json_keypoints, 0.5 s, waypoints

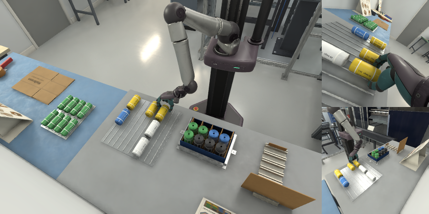R 427 -257 34, 20 -14 -97, -11 -99 13, 52, tips 15 13 124, 24 80 125, 6 80 125, -10 40 66, -21 39 60. Base. Camera 1073 85 955, -55 -31 -78, -37 92 -11
{"arm": {"points": [403.1, -240.0, 150.7, 430.8, -221.9, 29.9, 423.0, -292.9, 38.9], "thumb": [14.9, 13.0, 124.3], "index": [23.6, 80.2, 125.2], "middle": [5.9, 79.8, 125.3], "ring": [-9.8, 40.4, 66.0], "little": [-21.0, 38.7, 59.8]}, "base": [0.0, 0.0, 0.000]}

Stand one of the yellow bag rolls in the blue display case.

{"arm": {"points": [403.2, -238.9, 147.2, 430.3, -226.5, 27.1, 423.8, -286.1, 34.7], "thumb": [14.9, 24.0, 124.3], "index": [23.6, 69.2, 125.2], "middle": [6.8, 69.9, 125.2], "ring": [-9.8, 40.7, 65.7], "little": [-20.7, 38.7, 59.8]}, "base": [-0.1, 0.2, 0.000]}
